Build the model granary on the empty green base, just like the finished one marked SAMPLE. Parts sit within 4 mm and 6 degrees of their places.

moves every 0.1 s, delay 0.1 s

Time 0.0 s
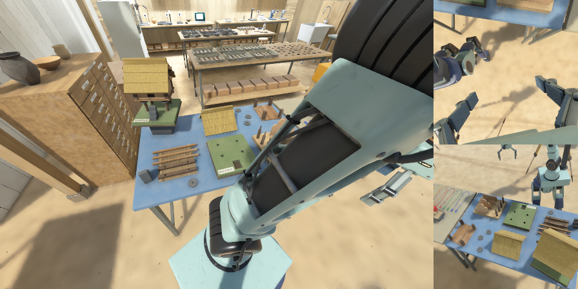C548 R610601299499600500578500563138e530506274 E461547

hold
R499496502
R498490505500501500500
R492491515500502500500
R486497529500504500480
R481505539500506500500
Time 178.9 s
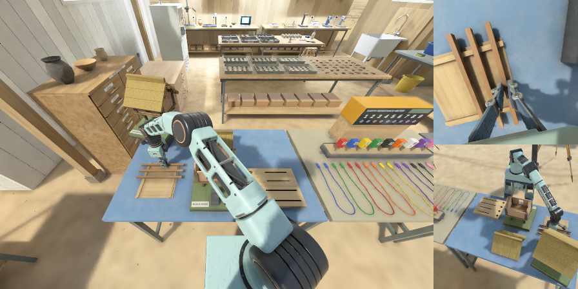C548 R416681375499600501500499600011e477569326 E500547

hold
hold
hold
R500492500
R500483500
R500472499
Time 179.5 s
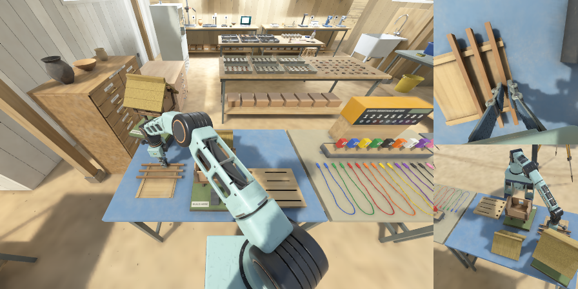C548 R416679375499600501500499600011e478567325 E500547

R502464499
R509457498
R516454496
R521452495
R524453495
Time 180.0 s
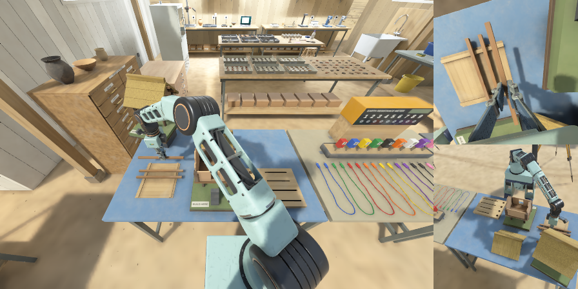C548 R421657373499600502500498600011e486548322 E500547

R526454495e525467491
R527455495499500499500e526469490
R527455494
R526456494
R523465495
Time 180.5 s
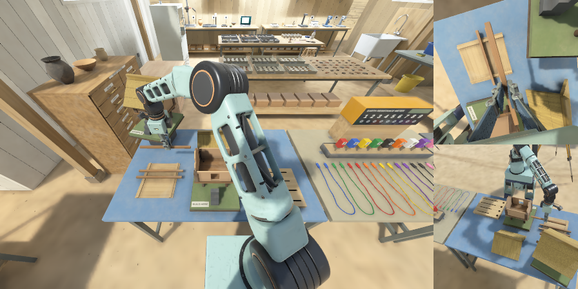C548 R435632371499600501500499600011e500530314 E500547

R522473496
R527481496
R536485494
R544486493
R547485492
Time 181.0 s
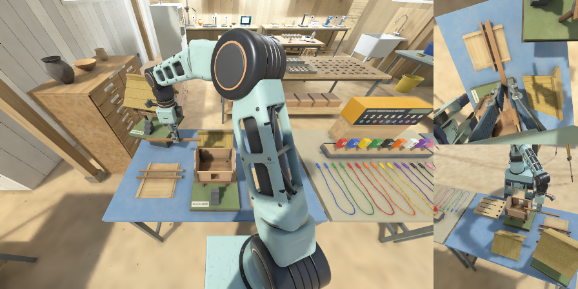C548 R452619368499600501500499600011e512519306 E500547

R545486492499500499500
R541489492
R538494494
R538499494
R542502493
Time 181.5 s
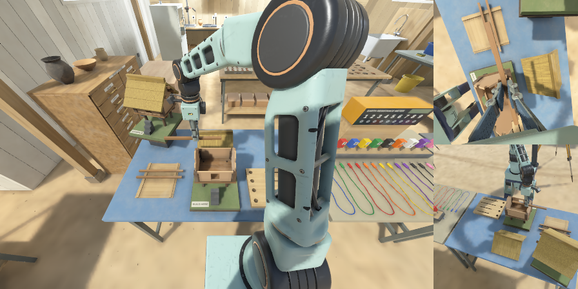C548 R475613364499600501500499600011e522511294 E500547

R546505492499500499500
R541511493
R530517495
R516519498
R505517499
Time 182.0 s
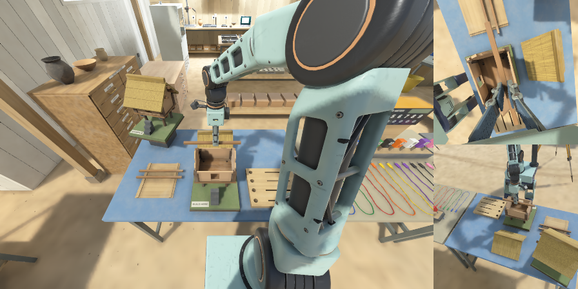C548 R495619360500600500500500600011e527509290 E500547

R500512500500500500500
R500507500
R500503500
hold
hold
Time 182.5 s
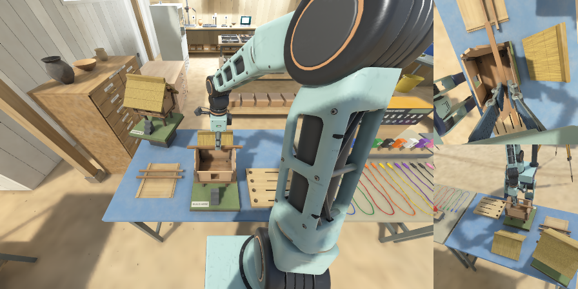C548 R496624360500600500500500600011e528509291 E500547

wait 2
R501502500
R502503501
R502504501
R500504500
R500506500
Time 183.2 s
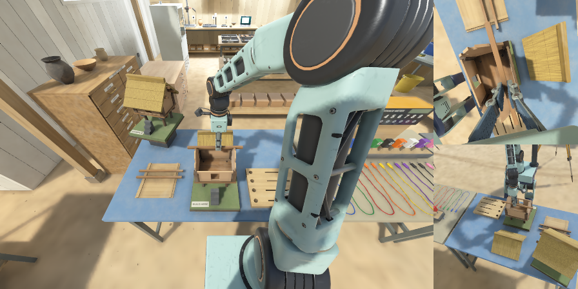C548 R496625360500600500500500600011e528510292 E500547

R500508500
R500509500
R500508500
R500505500
hold
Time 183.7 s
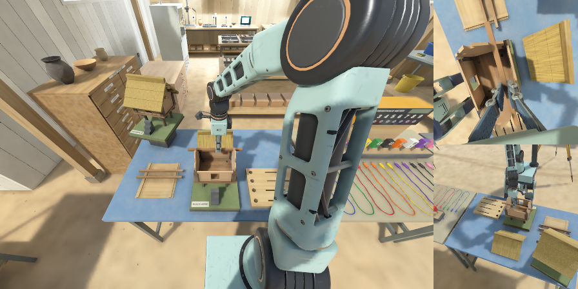C548 R496629361500600500500500600011e528511294 E500547

hold
R500504500500500500513
hold
hold
hold
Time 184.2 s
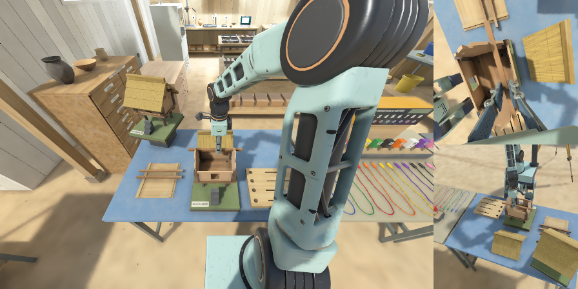C548 R496630360500600500500500600024e528511294 E500547

hold
hold
hold
R498491500
R494482500
R483474500
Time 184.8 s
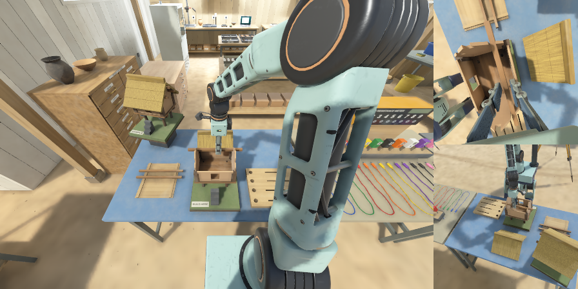C548 R496627361500600500500500600024e527510292 E500547

R472469501
R463469502
R460473502
R464481501
R469488501
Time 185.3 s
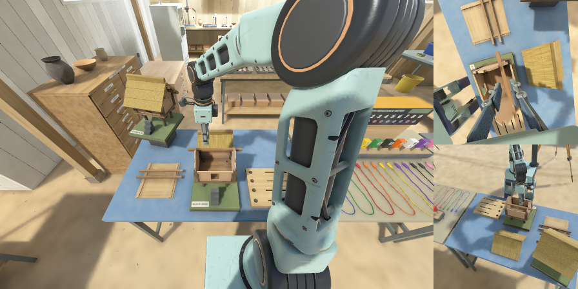C548 R479612361500600500500500600024e522510292 E500547

R470494502
R468500501
R468510501
R471520501
R469529502
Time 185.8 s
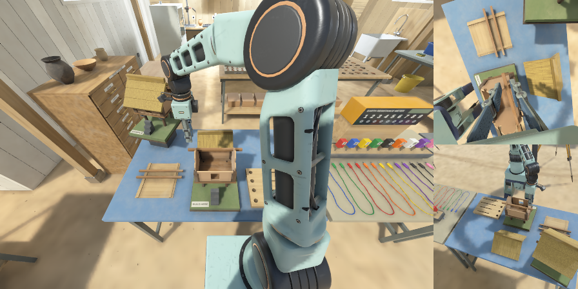C548 R462613362500600500500500600024e515515300 E500547

R466536503501500501503
R464540502
R465539502
R466539502
R466540502
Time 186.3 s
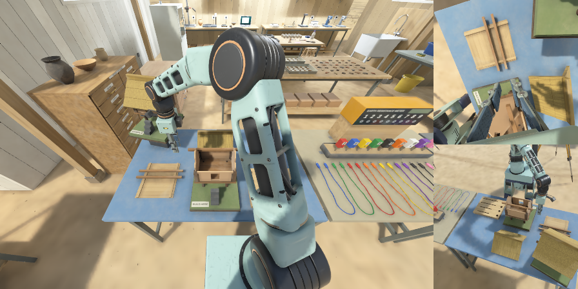C548 R443633363500600500500500600027e502527312 E500547

R466540502
R466540502
R467541502
R468542502
R472541502
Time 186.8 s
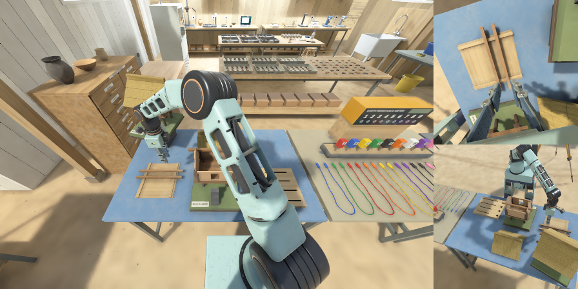C548 R425655364500600500500500600027e486545320 E500547

R478538502
R487529501
R495520501
R499512501
R500507501
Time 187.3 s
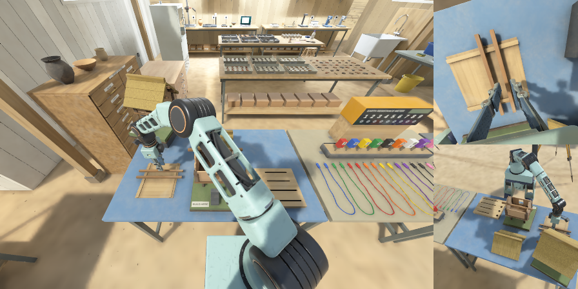C548 R416672364500600500500500600027e479557322 E500547

hold
hold
hold
hold
hold
R500505500
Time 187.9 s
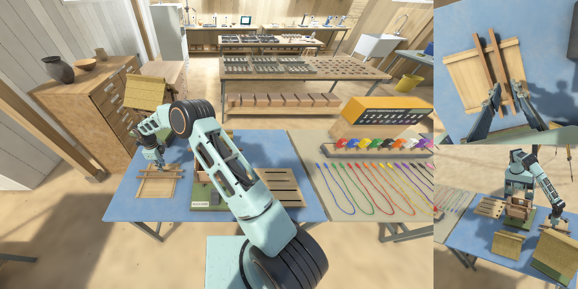C548 R416673364500600501500499600027e479557322 E500547

R500510499
R500515500
R499517500
R500515500
R500511500
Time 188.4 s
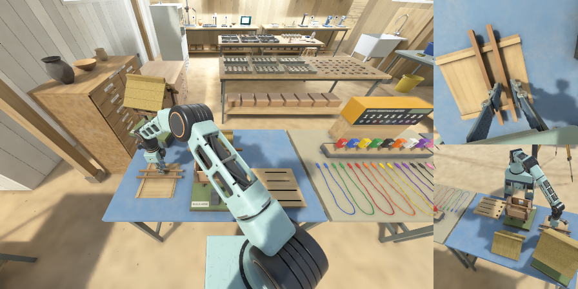C548 R416680364500600501500499600027e478562323 E500547

hold
hold
R500500500500501500473
hold
hold
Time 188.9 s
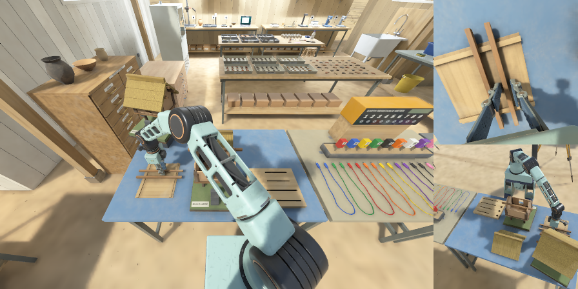C548 R416681364500600501500499600017e477562323 E500547

hold
hold
hold
hold
hold
R500492500
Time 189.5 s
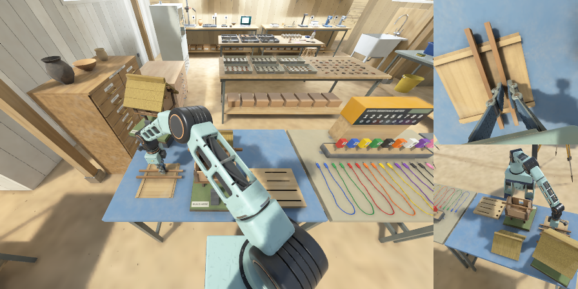C548 R416681364500600501500499600011e477562323 E500547

R500482500
R500469499
R500459499
R501451500
R501448500
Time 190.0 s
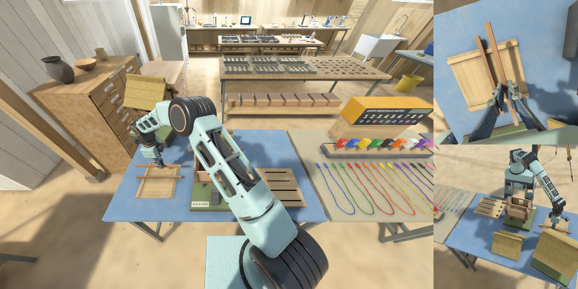C548 R416664364499600501501499600011e481551320 E500547

R501446499
R503448498
R510448497
R518450495
R524453493
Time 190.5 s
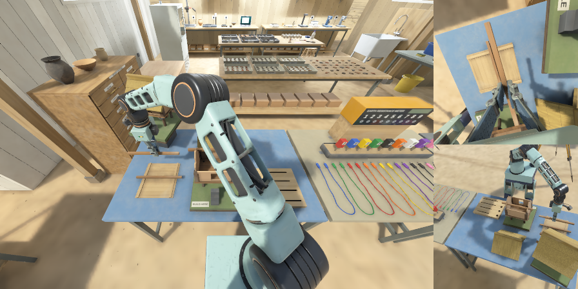C548 R421635363499600501501499600011e489536314 E500547

R528455492
R531459491
R534463490
R533472491499499499500
R530481492
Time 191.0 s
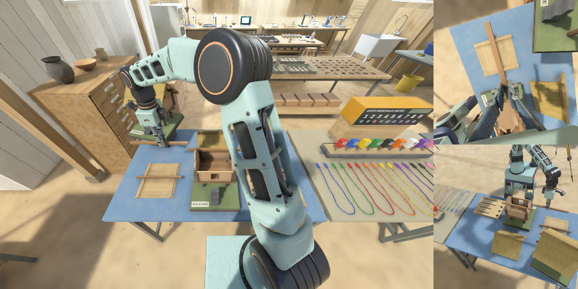C548 R437613358499600501500499600011e503520303 E500547

R532490491
R537496490
R544498488
R549498487499500500500
R551499486
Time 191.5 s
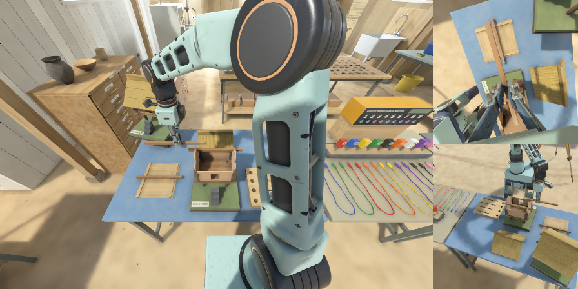C548 R460610352499600500500500600011e516510291 E500547

R551500486
R550500486
R548501487
R542505488
R534510491
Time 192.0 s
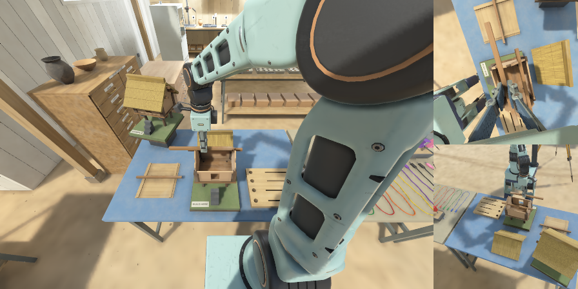C548 R486611345499600500500500600011e524504275 E500547

R528518493
R523524494
R514523496
R505519499
R501513500
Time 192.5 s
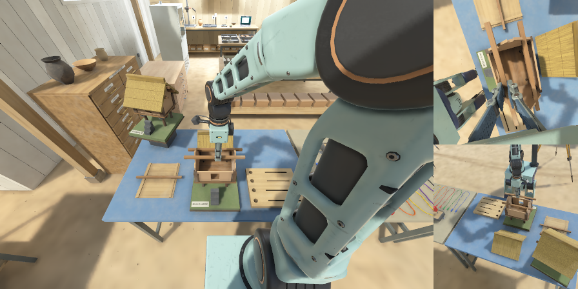C548 R496622342499600500500500600011e526504275 E500547

R500508500
hold
hold
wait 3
R500501500
R501503500
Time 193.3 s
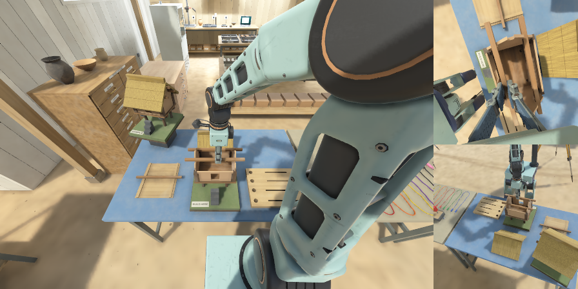C548 R496624342499600500500500600011e526504276 E500547

R501503500
R500503500
R500506500
R500508500
R500509500
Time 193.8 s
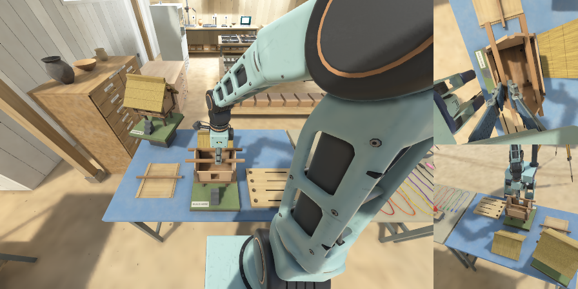C548 R496627342499600500500500600011e526505278 E500547

R500508500
R500505500
hold
hold
hold
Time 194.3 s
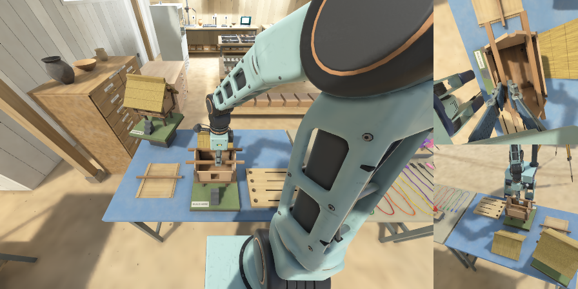C548 R496629342499600500500500600011e526505279 E500547

hold
hold
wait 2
R500502500500500500513
hold
hold
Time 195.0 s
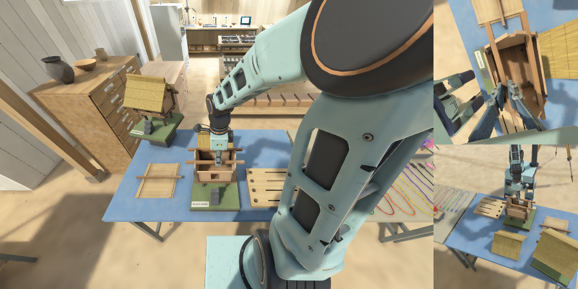C548 R496630342499600500500500600018e526505279 E500547

hold
hold
hold
R498491500
R495482501
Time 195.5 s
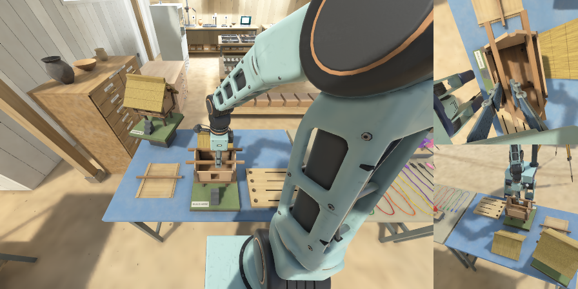C548 R496628342499600500500500600024e526505278 E500547

R485474502
R474469504
R464468506
R459472506
R457479506
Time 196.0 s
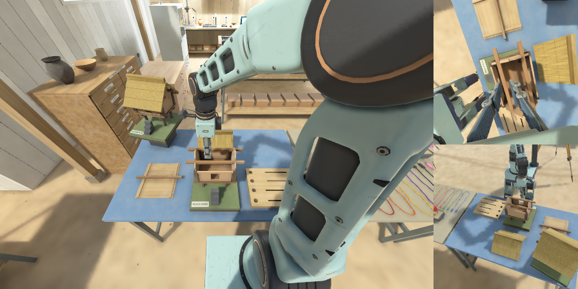C548 R481613344500600500500500600024e523505277 E500547

R456486507
R460494506
R467502506
R471513504
R472524504
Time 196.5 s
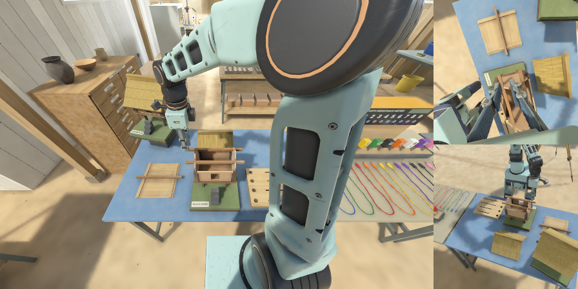C548 R461611347500600500500500600024e517509288 E500547

R470533505
R468538505500500501503
R468540505
R467540505e477524529
R467540505
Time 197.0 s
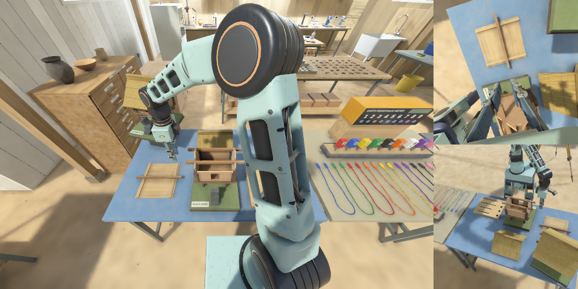C548 R443631350500600499500501600027e505520304 E500547

R467540505
R467540505
R468540505
R468541505
R470540505
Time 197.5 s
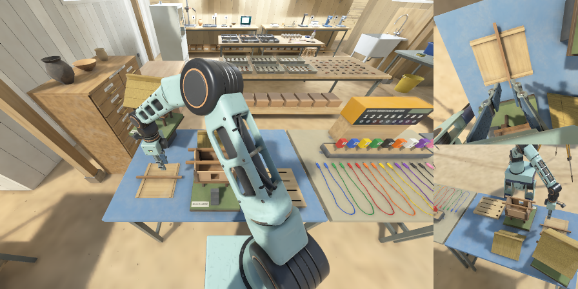C548 R425654352500600499500501600027e489537315 E500547

R474539504501501500500
R480537504
R488529503
R496519501
R500511500
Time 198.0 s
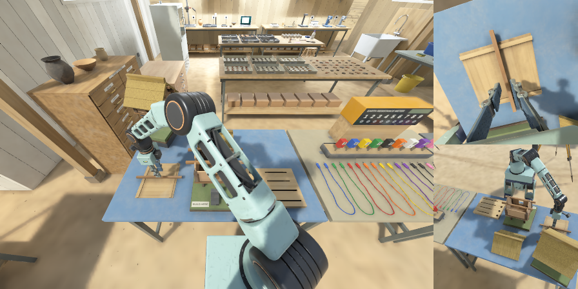C548 R416671354501600500501500600027e479551319 E500547

R500506500
R500503500
hold
hold
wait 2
R501505500
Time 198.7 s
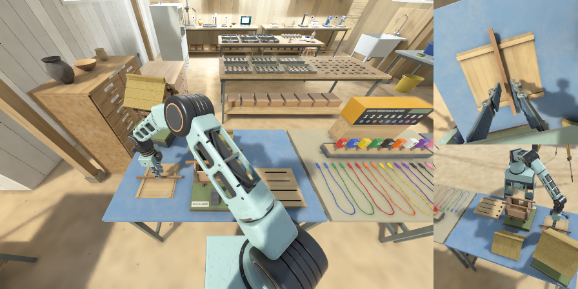C548 R416673354500600500500500600027e479552319 E500547

R501510500500499501500
R501515500
R500516500
R499514500
R500511500
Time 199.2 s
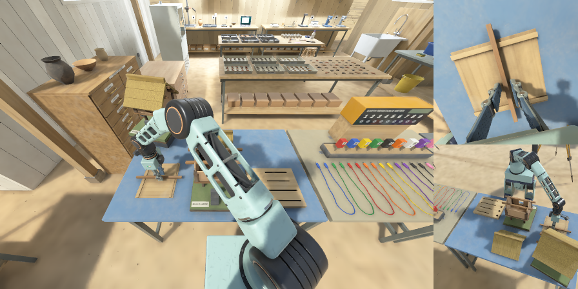C548 R416680354499600500500500600027e478556320 E500547

hold
R500501500
hold
R500500500500500500473
hold
hold
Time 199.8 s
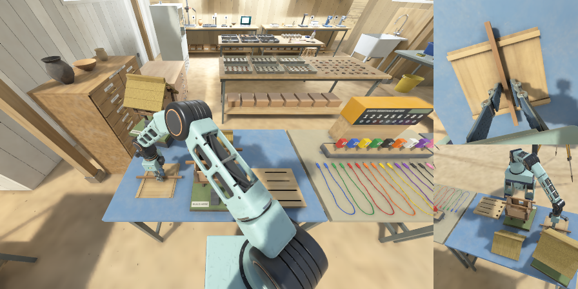C548 R417682354499600500500500600023e477557320 E500547

hold
hold
hold
hold
hold
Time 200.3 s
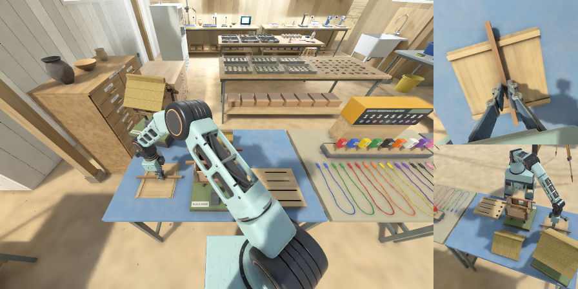C548 R417682354499600500500500600011e477557321 E500547

R500491500
R500481500
R503466499
R507456499
R511449500
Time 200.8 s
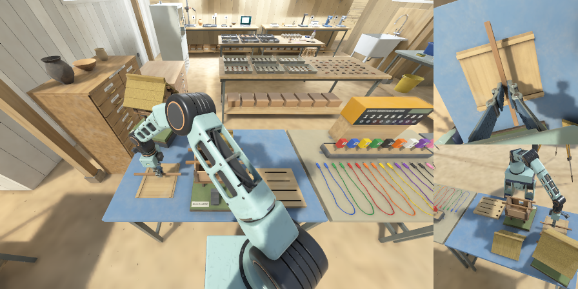C548 R418668354499600500499499600011e481548318 E500547

R514447500
R516447499
R517447500499500499500
R516447500
R516449499
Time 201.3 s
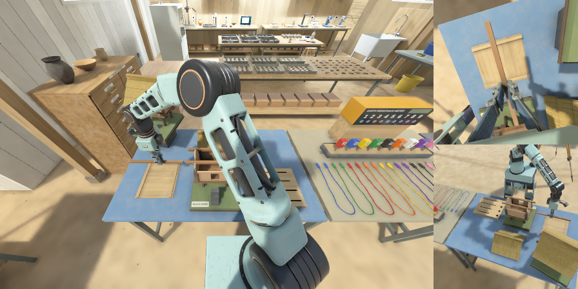C548 R426639354499600500499500600011e493530311 E500547

R517448499
R518449499
R521453500
R525459500
R536471499
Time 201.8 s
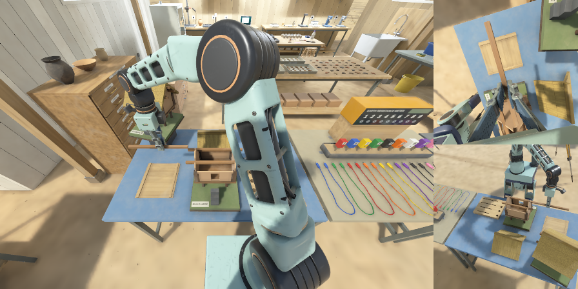C548 R437613353499600500500500600011e505518301 E500547

R547482498
R553492498
R555497498
R554499498
R555498498
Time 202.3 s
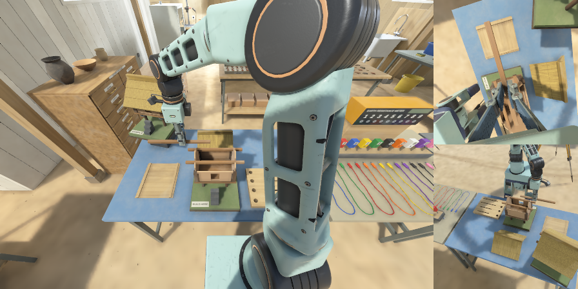C548 R466607352499600500500500600011e519509288 E500547

R555498498
R554500498
R550505499
R543511499
R527515499
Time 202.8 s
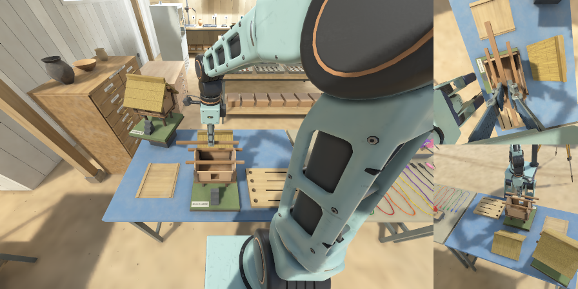C548 R493609351499600500500500600011e526505277 E500547

R511516500
R502512500
R500508500
hold
R500501500
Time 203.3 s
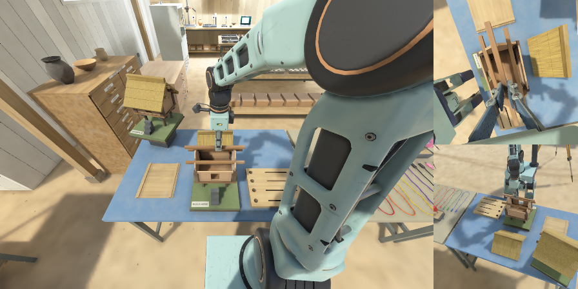C548 R496615351499600500500500600011e526505279 E500547

hold
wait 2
R500501500
R500503500
R501504500500499500500
R501504500
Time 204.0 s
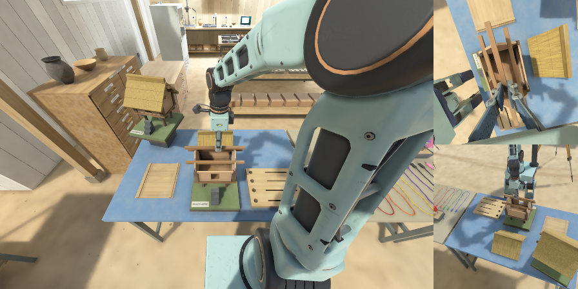C548 R496616351499600500500500600011e526505279 E500547

R500506500
R500508500
R500509500
R500508500
R500505500
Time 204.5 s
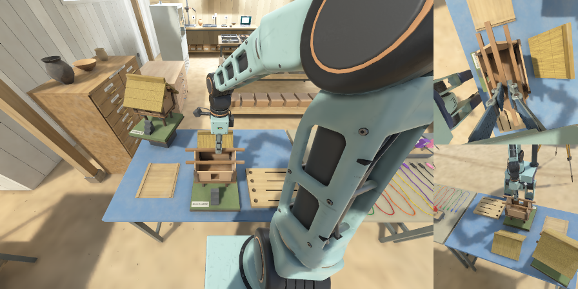C548 R497620351499600500499500600011e526506281 E500547

hold
hold
hold
hold
hold
hold
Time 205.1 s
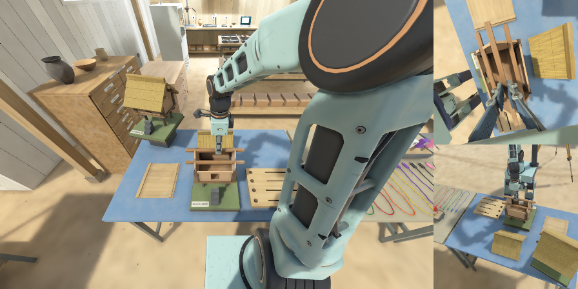C548 R497620351499600500499500600011e526506281 E500547

R499502500500500500513
hold
R500501500
hold
hold
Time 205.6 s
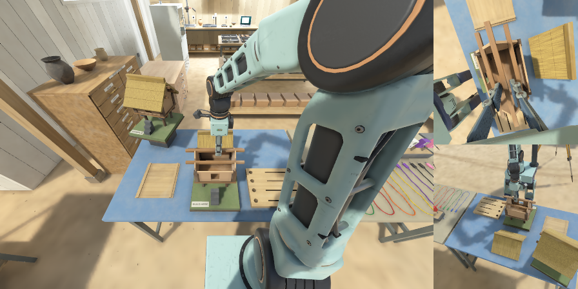C548 R496621351499600500499500600024e526506282 E500547

hold
R500491500
R500482500
R500475503
R500475508
R499486519
